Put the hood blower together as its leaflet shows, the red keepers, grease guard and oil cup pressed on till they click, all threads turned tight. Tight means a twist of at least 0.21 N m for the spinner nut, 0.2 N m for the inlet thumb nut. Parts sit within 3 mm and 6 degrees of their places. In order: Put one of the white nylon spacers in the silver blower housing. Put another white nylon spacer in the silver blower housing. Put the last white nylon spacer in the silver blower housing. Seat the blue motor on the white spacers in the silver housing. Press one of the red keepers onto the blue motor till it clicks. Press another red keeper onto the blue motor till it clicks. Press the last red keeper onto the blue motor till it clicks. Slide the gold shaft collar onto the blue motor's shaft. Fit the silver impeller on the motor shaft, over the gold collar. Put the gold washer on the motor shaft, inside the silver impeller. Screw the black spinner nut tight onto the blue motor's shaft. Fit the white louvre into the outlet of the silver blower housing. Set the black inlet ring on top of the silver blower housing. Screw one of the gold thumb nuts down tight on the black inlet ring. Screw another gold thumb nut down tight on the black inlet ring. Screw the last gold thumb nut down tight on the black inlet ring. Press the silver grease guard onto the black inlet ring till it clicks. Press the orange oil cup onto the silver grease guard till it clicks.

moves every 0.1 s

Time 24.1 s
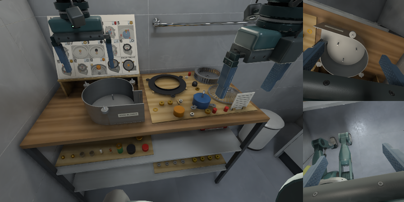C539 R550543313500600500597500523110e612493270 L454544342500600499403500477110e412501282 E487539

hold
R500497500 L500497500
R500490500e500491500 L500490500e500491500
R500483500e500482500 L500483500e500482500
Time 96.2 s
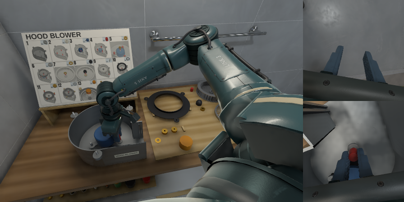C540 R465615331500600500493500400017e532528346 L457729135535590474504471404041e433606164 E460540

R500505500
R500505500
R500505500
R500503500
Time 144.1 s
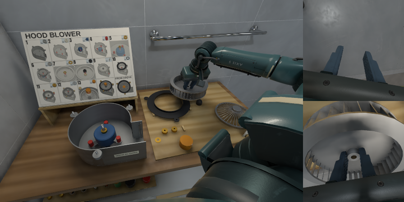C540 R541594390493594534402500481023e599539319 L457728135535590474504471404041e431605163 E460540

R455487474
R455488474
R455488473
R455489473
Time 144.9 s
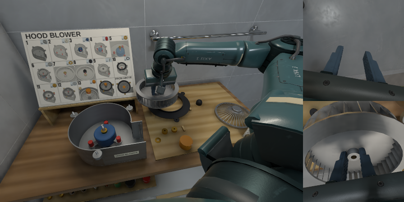C540 R502586367493594534402500481023e581532334 L457729135535590474503471404041e432606163 E460540

R455493473500500501500e463486519
R454494472
R455495473
R455498473
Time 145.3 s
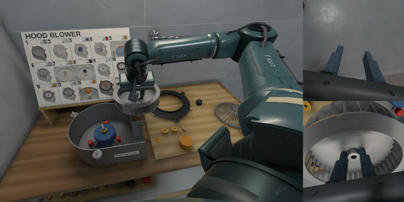C540 R484583356493594534402500481023e563526342 L457729135535590474504471404041e432605163 E460540

R454500473
R455502473e449492507
R455506473e448493503
R457512474500499501500
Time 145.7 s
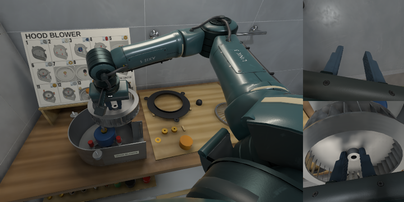C540 R462586343493594534402500481023e540523345 L457729135535590474504471404041e432605163 E460540

R460519476
R471523483
R483524489
R493515495
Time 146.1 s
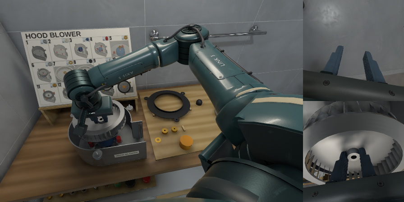C540 R451595337492594534402499480023e524527344 L457729135535590474503471404041e432605163 E460540

hold
R500499500
hold
hold
R500501500
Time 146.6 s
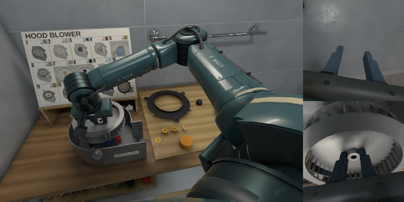C540 R451596337492594534402499480023e523528344 L457729135535590474504471404041e432605163 E460540

R500503500
R500504500
R500504500
R500504499
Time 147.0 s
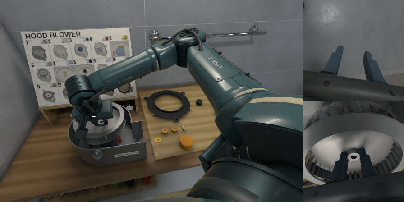C540 R451598337492594534402499480023e523529344 L457729135535590474504471404041e432605163 E460540

R500504499
R500504500
R500505500
R500505500
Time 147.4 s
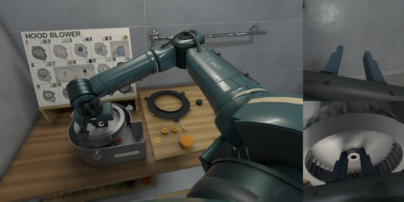C540 R451601337492594534402499480023e523530344 L457729135535590474504471404041e432605163 E460540

R500504500
R500504500
R500505500
R500505500
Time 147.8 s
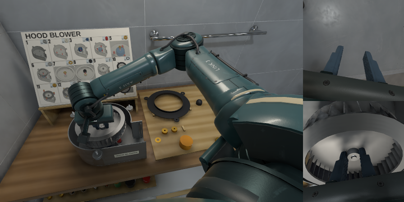C540 R451603337492594534402499480023e522532345 L457729135535590474504471404041e432605163 E460540

R500504500
R500504500
R500504500
R500505500
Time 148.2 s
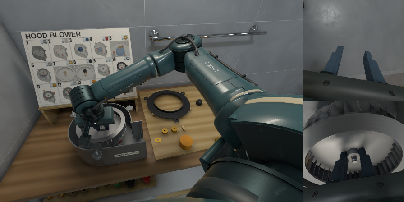C540 R451606337492594534402499480023e522533345 L457729135535590474504471404041e432605163 E460540

R500504500
R500502500
hold
hold
R500501500500500500510
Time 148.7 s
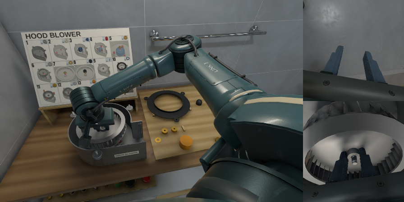C540 R451606337492594535402499480023e522534345 L457729135535590474504471404041e432605163 E460540

R500500500500500500509
hold
hold
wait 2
R503486500499500500500e504489500
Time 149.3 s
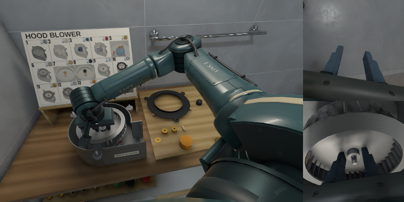C540 R451606337492594535402499480032e522534345 L457729135535590474504471404041e432605163 E460540

R509473499498499499500
R522469498496497499500
R536473498494495498503
R547481499492494497500
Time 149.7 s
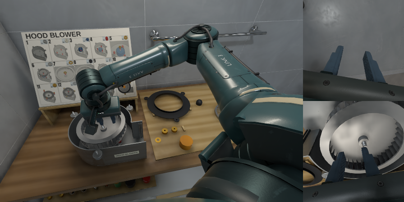C540 R458596336492595530403499477033e533527346 L457729135535590474504471404041e432605163 E460540

R551490498490493497500
R554497497490492497500
R554502497490492496500
R553510497491493496500
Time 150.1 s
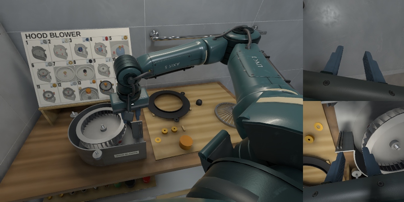C540 R483592335494599514406499465035e559529344 L457729135535590474504471404041e432605163 E460540

R552518497491493495500
R545527497492494496500
R536535498494495496500e529511487
R523537499496497497500e514508493
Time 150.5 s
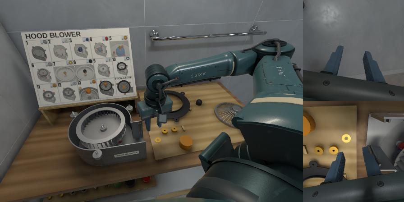C540 R502603334499600502410500457035e577535337 L457729135535590474504471404041e432606163 E460540

R511533500
R504520500
R501506500500500500500
hold
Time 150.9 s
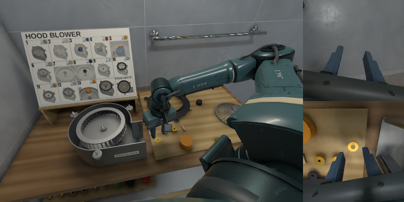C540 R505612333500600500410500456035e578537336 L457729135535590474504471404041e432606163 E460540

hold
R500510501
R500521502
R500524502
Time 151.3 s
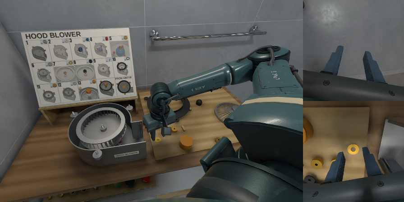C540 R505618334500600500410500456035e577538337 L457729135535590474504471404041e432606163 E460540

R500520502
R500511501
hold
R500500500
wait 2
R500501500
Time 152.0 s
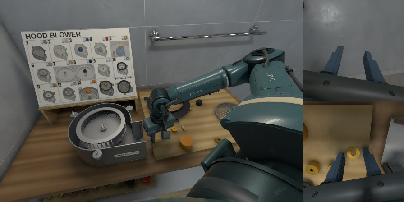C540 R505622334500600500410500456035e575540338 L457729135535590474504471404041e432606163 E460540

R500502500
R500503500
R500502500
R500502500
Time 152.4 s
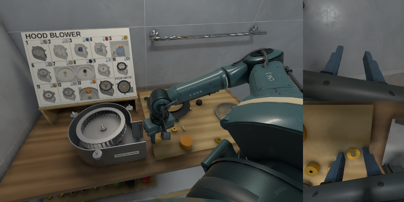C540 R506623334500600500410500456035e575540338 L457729135535590474504471404041e432606163 E460540

R500502500
R500503500
R500500500
hold
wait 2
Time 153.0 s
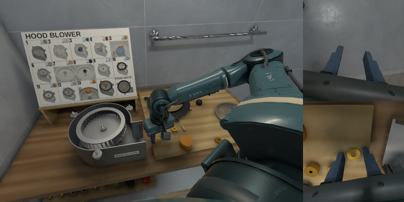C540 R506623334500600500410500456035e575540338 L457729135535590474504471404041e432606163 E460540

hold
hold
R500500500500500500478
hold
hold
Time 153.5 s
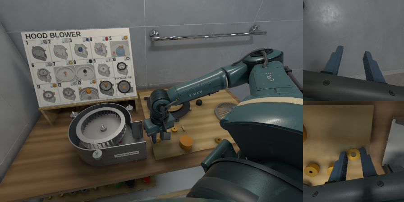C540 R506623334500600500410500456025e575540338 L457729135535590474504471404041e432606163 E460540

hold
hold
hold
R499487500
R499472500
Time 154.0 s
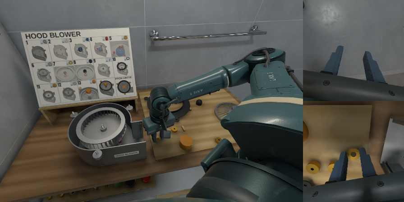C540 R505619334500600500410500456024e575540338 L457729135535590474504471404041e432606163 E460540

R497459500
R494453500
R486453500
R478457499
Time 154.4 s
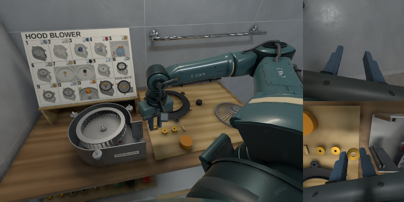C540 R502602335500600500410500456024e576535337 L457729135535590474504471404041e432606163 E460540

R466467500e467484515
R457479500499499500500e456482516
R451488500e449486515
R449494499e447492512
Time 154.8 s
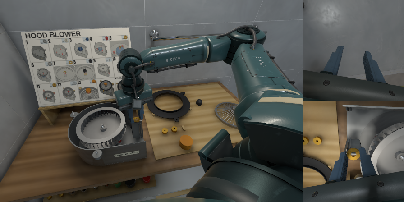C540 R485591335501600500411500455024e559528344 L457728135535590474503471404041e431605163 E460540

R448499499e448497509
R449502500
R450503500
R453504500
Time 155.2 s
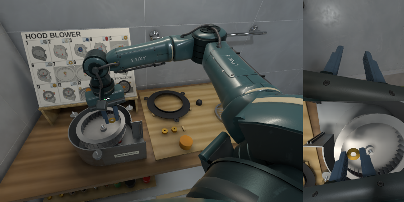C540 R460592334501600500411501455024e536528346 L457729135535590474504471404041e432606163 E460540

R464508500
R478511500
R490508501
hold
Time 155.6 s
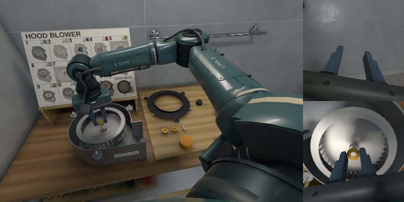C540 R451595334500600500411500455024e525530345 L457729135535590474504471404041e432606163 E460540

R500500500
hold
hold
R500502501
R500504502
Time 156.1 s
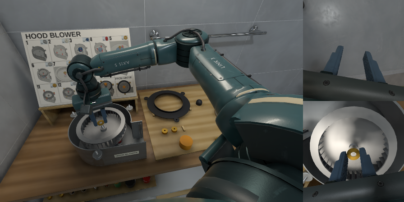C540 R451595335500600500411500455024e525530345 L457729135535590474504471404041e432606163 E460540

R499505503
R499505503
R499505502
R499504502
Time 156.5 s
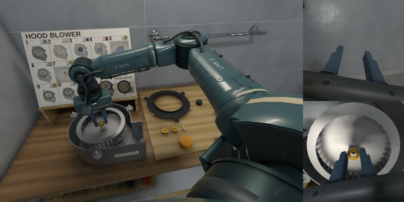C540 R451597336500600500411500455024e524531345 L457729135535590474504471404041e432606163 E460540

R499504503
R499504503
R500505502
R500505500
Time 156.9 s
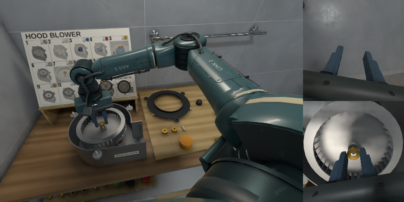C540 R451600337500600500411500455024e524532345 L457729135535590474504471404041e432606163 E460540

R500505500
R500505500
R500505500
R500505500
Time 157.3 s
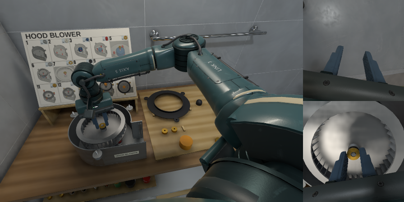C540 R451602337500600500411500455024e524533345 L457729135535590474504471404041e432606163 E460540

R500505500
R500505500
R500505500
R500505500
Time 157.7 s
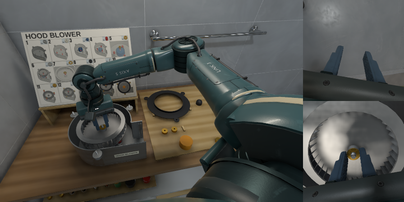C540 R451604337500600500411500455024e524534345 L457729135535590474504471404041e432606163 E460540

hold
R500501500
R500500500
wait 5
R500500500500500500510
hold
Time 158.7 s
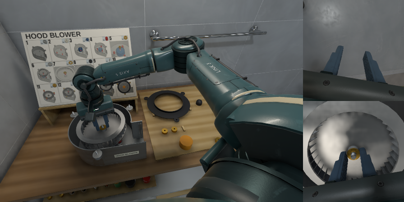C540 R451604337500600500411500455030e524534345 L457729135535590474504471404041e432606163 E460540

hold
hold
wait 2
R504486502500499500500
R509472505500497500500
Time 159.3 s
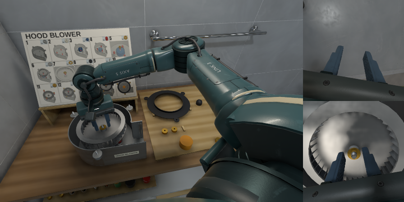C540 R451604337500600500411500455034e525533345 L457729135535590474504471404041e432606163 E460540

R522470511500493500500
R535476517500489500500
R544485522500486500500
R548492524500484500503
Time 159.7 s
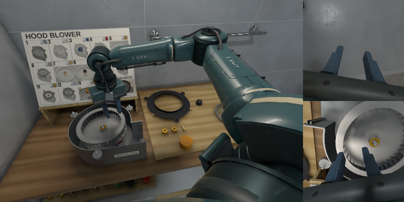C540 R462592342500600500417500444034e540530346 L457729135535590474504471404041e432606163 E460540

R550498525500484500500
R550501525500484500500
R549503525500484500500e544503490
R549504525500483499500e541503488
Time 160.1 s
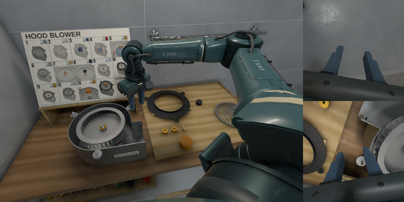C540 R487592355499600500435499424037e561531343 L457729135535590474503471404041e432606163 E460540

R550505525500483499500e539505486
R550505525500484500504
R549505525501484500500
R549506525501484500503
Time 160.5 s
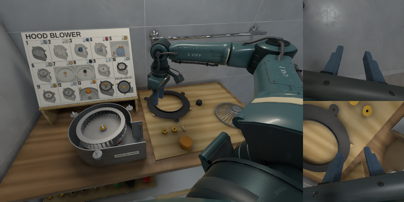C540 R506594364499600499454499411041e578534336 L457729135535590474503471404041e433606163 E460540

R549507524500484499500
R550507524500483499500
R549507525500483500500
R550507525501484500500
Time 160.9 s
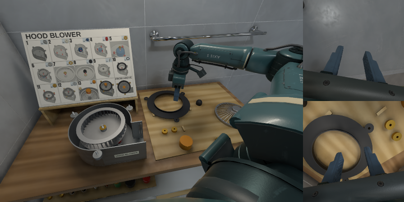C540 R527596375500600499477499403042e588537329 L457729135535590474504471404041e433606163 E460540

R549508524501484500500
R548508524501484500500
R549509525500484499500
R547511524500484499500
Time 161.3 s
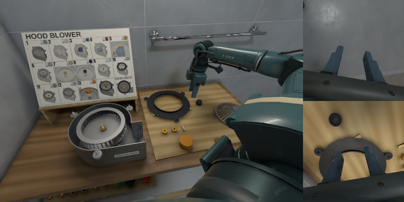C540 R549600386499600500501500400042e593538325 L457729135535590474504471404041e433606163 E460540

R539513519501486500500
R529513514501490500500
R515508508
R504503503500498500500
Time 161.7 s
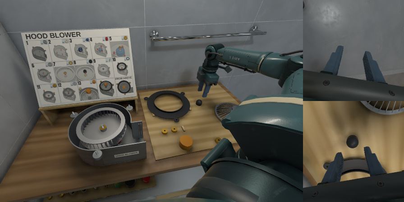C540 R565605393500600500519500402042e593538325 L457729135535590474504471404041e432606163 E460540

hold
hold
hold
hold
R500512500
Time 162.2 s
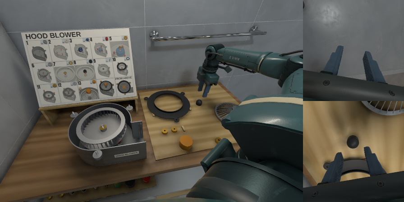C540 R565606394499600500519500402042e593539325 L457729135535590474504471404041e433606163 E460540

R500525501
R500530501
R500529501
R500526500
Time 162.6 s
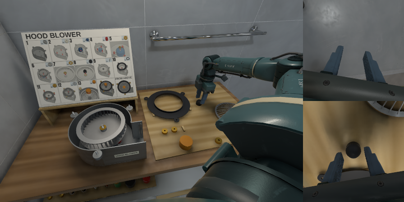C540 R565619394500600499519499402042e591540327 L457729135535590474504471404041e433606163 E460540

R500521500
R500512500
R500504500
hold
hold
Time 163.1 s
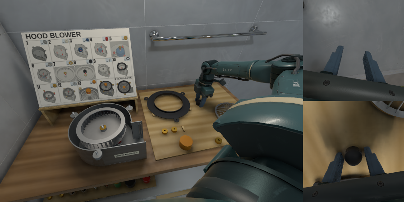C540 R565623394500600500519500402042e589541328 L457729135535590474504471404041e432606163 E460540

R500500500500500499478
hold
hold
hold
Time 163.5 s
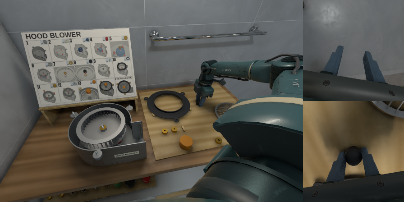C540 R565623394501600500519499402030e589541328 L457729135535590474504471404041e433606163 E460540

hold
hold
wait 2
R493487497500498500500
R485474492500496500500
